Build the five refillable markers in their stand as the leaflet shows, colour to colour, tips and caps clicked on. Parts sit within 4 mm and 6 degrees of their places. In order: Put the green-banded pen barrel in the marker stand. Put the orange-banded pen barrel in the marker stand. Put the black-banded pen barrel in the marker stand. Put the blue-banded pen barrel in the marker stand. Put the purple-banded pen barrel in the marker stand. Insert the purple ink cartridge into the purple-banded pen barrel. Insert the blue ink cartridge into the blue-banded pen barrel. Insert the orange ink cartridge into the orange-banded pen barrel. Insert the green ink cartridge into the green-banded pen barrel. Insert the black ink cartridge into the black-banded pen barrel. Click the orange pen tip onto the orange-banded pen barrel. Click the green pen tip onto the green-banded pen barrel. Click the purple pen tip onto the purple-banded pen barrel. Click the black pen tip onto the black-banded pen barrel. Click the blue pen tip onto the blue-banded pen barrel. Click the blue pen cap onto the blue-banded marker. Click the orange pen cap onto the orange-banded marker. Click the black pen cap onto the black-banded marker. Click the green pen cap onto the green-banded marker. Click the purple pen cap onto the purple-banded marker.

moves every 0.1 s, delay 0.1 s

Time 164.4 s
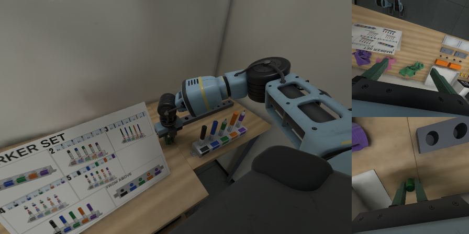C542 R493629345500600500588500548020e563543334 L375512256500600500415500448110e396484187 E469542

R500498500
R501488500
R503477501
R513467506
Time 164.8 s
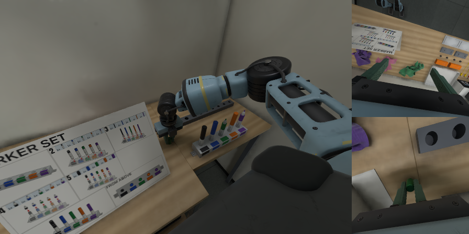C542 R493627345500600500588500548019e563542334 L375512256500600500415500448110e396484187 E469542

R525463511e527481496
R535466515e537481493
R542472517
R546476517
